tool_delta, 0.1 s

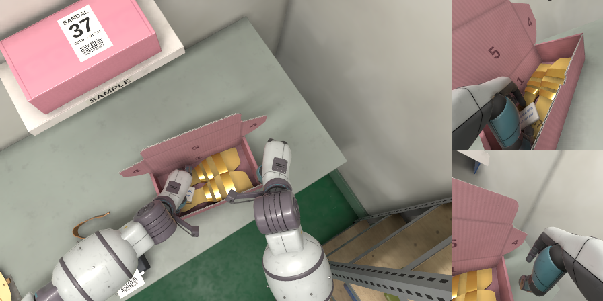R 109 1054 228, -7 98 17, 31 -14 94, 20, tips 21 30 153, 22 86 154, 8 54 93. L -127 1228 169, -1 100 -1, -22 -2 -98, 32, tips 22 -22 137, 24 -95 138, 8 -54 92. Base. Camera 1245, 0 97 24, 100 0 0

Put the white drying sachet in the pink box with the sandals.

R500501500500500500501t500500500i500500500m500500500 L499501503500500500505t500505502i500501500m500500501 B500500500
